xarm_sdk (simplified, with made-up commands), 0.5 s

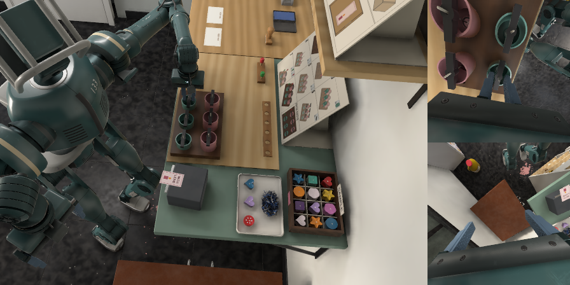R 356 -322 317, 0 0 -100, 0 100 0, 110. L 284 320 82, 0 0 -100, -91 -43 0, 22. Base. Camera 719 -362 1031, -23 49 -84, 88 48 4
right.set_servo_cartesian([356.4, -322.3, 316.6, -180.0, 0.0, -179.9])
right.set_gripper_position(850)
left.set_servo_cartesian([283.7, 319.7, 81.8, 180.0, 0.2, -64.8])
left.set_gripper_position(170)
base.move(0.0, 0.0, 0.0)

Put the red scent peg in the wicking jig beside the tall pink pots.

right.set_servo_cartesian([356.4, -322.4, 316.6, -180.0, 0.0, -179.8])
left.set_servo_cartesian([312.2, 385.7, 115.9, 179.9, 0.2, -64.8])
left.set_gripper_position(247)
base.move(-0.1, 0.2, 0.0)
